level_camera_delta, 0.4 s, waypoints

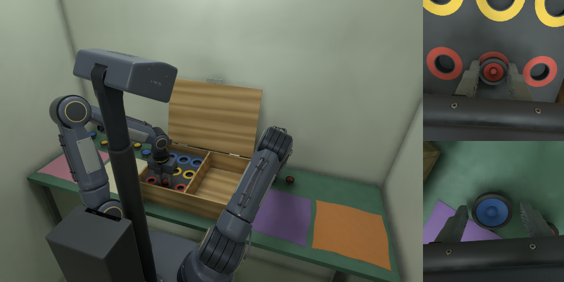R 270 815 968, 0 100 0, 90 0 43, 72. L -192 765 887, 3 100 9, 94 0 -33, 37. Base. Camera 846, 0 54 84, 100 0 0

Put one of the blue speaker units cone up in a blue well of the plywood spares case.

R500500500500500500496 L499500500500500500512 B500500500
